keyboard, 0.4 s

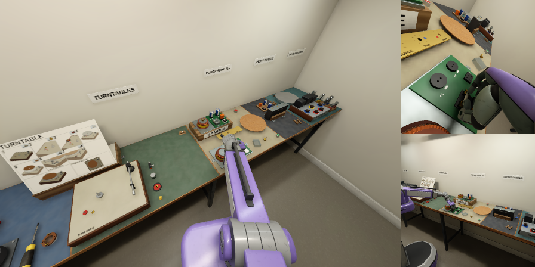R 268 805 607, 3 100 2, 87 -3 49, 2, tips 17 32 104, 18 61 104, 7 36 87, -8 31 78, -18 32 70. Base. Camera 836, 0 72 70, 100 0 0

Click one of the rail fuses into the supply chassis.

> d1 f9 x2 thumb 0 6 -3 index 0 -3 -2 middle 0 -1 -3 ring 0 0 -1 little 1 -1 -3
